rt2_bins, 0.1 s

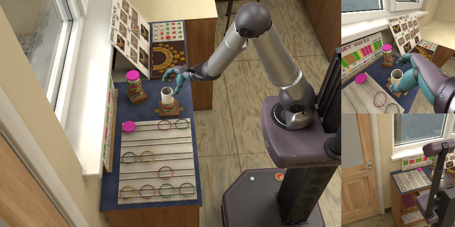R 495 -234 178, 56 14 -82, 34 -94 7, 69, tips 15 5 124, 24 89 125, 7 89 125, -10 41 66, -21 39 59. Base. Camera 451 798 1297, 3 -62 -78, -100 3 -6

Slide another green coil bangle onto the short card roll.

0 120 140 117 128 128 140 72 128 128 128 128 128 128 128 128 128 128 128 128 128 128 128 128 128 128
